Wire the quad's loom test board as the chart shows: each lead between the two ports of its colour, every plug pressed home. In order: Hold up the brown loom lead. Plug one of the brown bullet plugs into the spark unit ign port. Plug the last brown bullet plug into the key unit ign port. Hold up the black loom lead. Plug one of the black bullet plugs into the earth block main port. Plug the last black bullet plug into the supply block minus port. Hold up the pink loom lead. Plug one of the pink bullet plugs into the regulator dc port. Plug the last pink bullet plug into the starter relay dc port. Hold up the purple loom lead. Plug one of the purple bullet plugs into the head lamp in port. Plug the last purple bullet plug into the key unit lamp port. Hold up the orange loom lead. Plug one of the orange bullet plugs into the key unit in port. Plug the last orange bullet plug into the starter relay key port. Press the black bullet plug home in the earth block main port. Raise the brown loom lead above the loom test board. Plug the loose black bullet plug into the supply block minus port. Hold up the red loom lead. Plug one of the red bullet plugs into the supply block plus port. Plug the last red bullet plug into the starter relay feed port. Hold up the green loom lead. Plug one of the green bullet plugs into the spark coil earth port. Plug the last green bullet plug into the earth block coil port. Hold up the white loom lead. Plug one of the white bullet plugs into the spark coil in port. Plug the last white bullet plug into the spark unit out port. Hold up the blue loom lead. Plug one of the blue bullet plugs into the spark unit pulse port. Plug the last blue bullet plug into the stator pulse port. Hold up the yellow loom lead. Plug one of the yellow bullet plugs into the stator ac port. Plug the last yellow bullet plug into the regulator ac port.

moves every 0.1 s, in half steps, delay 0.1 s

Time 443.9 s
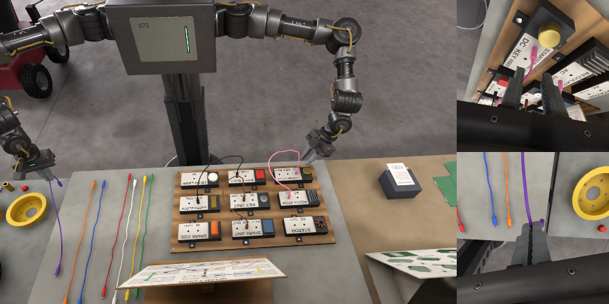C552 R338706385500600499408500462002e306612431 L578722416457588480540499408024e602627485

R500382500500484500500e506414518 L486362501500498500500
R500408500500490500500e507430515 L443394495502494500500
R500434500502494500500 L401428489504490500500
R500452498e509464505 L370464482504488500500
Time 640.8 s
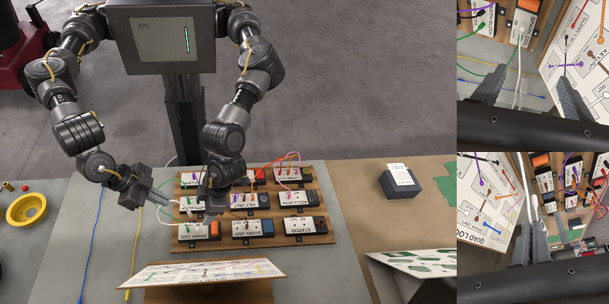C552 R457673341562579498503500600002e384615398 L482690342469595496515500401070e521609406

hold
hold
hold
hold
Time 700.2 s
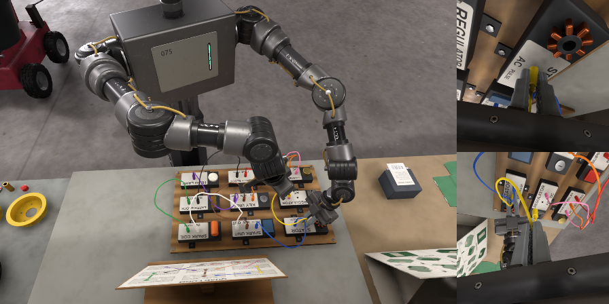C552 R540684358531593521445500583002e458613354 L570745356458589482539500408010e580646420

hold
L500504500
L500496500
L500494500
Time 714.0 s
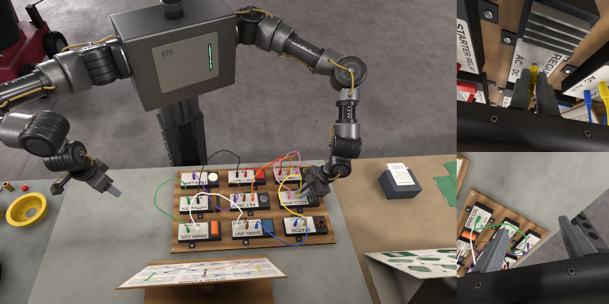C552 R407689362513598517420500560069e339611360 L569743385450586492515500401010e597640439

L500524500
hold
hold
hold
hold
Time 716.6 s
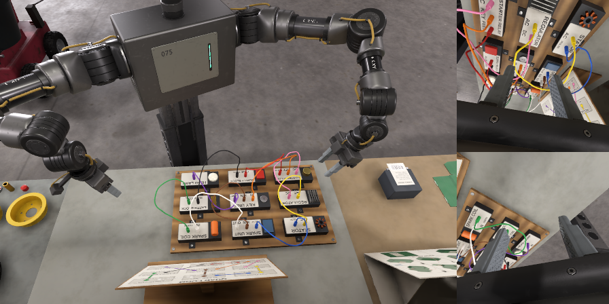C552 R406689362513598517420500560069e339611360 L586693386458591493515499401063e603606450

L575468502503500484500
L550482502502500488500
L525492500
hold
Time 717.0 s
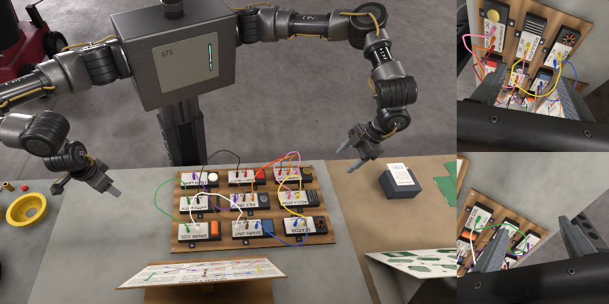C552 R407689362513598517420500560069e339611360 L597688387466594494515499401070e602603449

L502500501
hold
hold
hold
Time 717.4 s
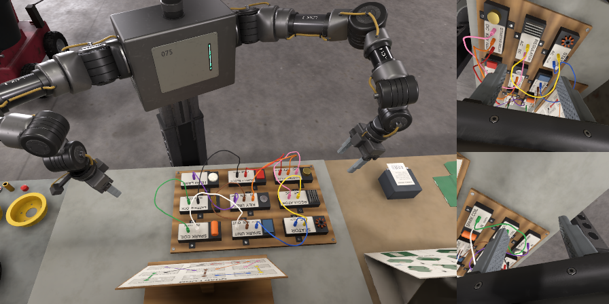C552 R407689362513598517420500560069e339611360 L598688387466594494515499401070e602603449

hold
hold
hold
hold
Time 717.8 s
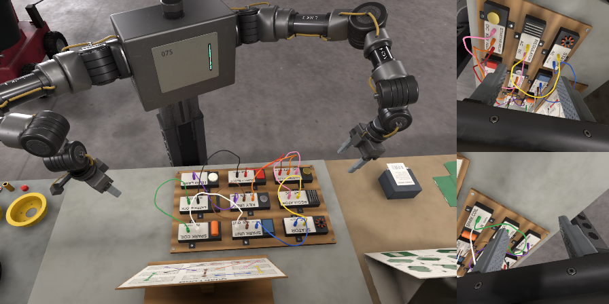C552 R407689362513598517420500560069e339611360 L598688387466594494515499401070e602603449

done
